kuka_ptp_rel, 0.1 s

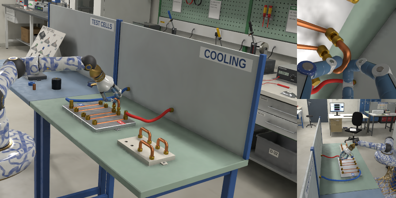R joints -74 83 -94 89 104 58 -33, 671 293 100, 65 14 -75, 73 16 66, 7, tips 0 -16 146, 6 7 144, -6 6 144. Torso joints 512. Base. Camera -18 -1447 679, 43 86 -29, 90 -42 8

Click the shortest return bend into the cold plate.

PTP_REL {A1 -0.11, A2 0.00, A3 0.02, A4 0.16, A5 0.04, A6 -0.03, A7 -0.08}
GRIP(0.0)
